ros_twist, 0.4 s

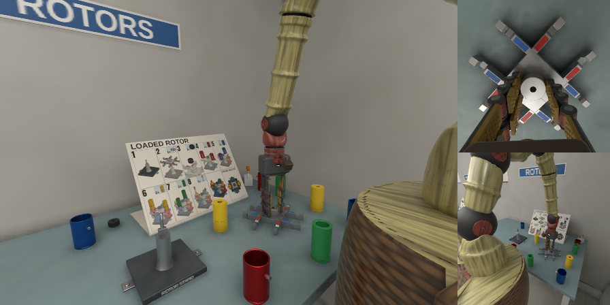R 494 14 41, 0 0 -100, -9 -100 0, 34. Base. Camera -45 396 349, 91 -38 -18, -39 -92 -2

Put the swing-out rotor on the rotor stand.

twist: {linear: {x: 0.000, y: 0.000, z: 0.012}, angular: {x: 0.00, y: 0.00, z: -0.01}}
gripper: {position: 0.022}
cmd_vel: {linear: {x: 0.000, y: 0.000}, angular: {z: 0.000}}
